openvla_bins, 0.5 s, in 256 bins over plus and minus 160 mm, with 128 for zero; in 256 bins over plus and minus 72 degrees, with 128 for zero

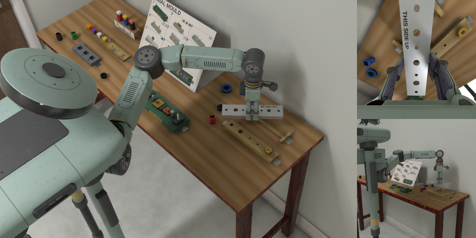R 275 -35 1740, 10 63 77, -11 77 -62, 54. Base. Camera 1437, -9 -64 -76

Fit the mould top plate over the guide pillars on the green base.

47 120 144 122 85 77 94 128 128 128
